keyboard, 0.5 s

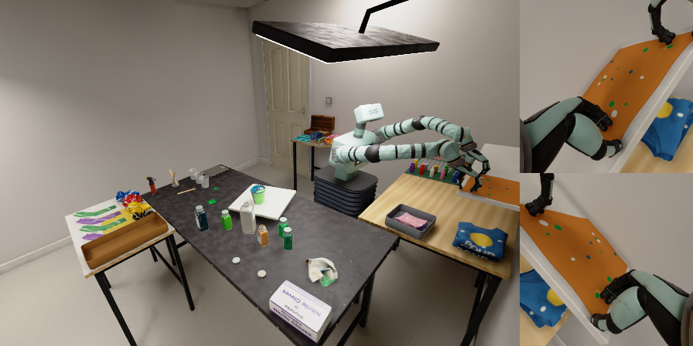R 884 581 936, 4 100 -3, 73 -5 -68, 26, tips 12 20 104, 18 59 105, 3 59 105. L 1037 581 1077, 3 100 -4, -54 5 84, 25, tips 13 -21 104, 17 -59 105, 3 -59 105. Base. Camera 1704, -3 42 91, 100 8 0

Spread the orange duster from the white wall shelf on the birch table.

R> d2 s2 k2 l1 x13 thumb 1 6 0 index 0 -10 0 middle 0 -8 0 L> d1 s3 k1 x13 thumb 0 -8 -1 index 0 8 0 middle 0 8 0
